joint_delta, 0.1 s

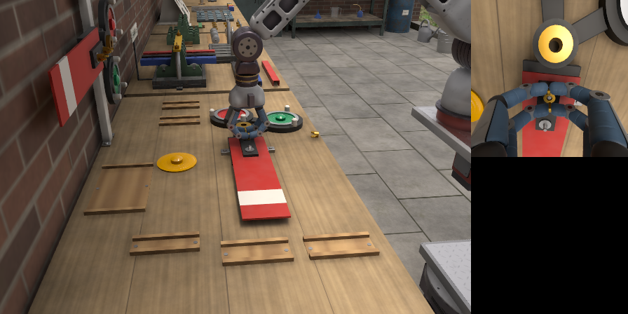R joints 2 45 91 0 44 170, 902 -17 39, 0 0 -100, -99 -14 0, 0, tips 18 -9 130, 18 7 130, -18 8 131, -18 -8 130. Torso joints 404. Base. Camera 1018 1017 522, -7 -88 -47, -100 9 -1

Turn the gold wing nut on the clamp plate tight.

R500491496500513454501t500500500i500501500m500500500r500499500 B500500500
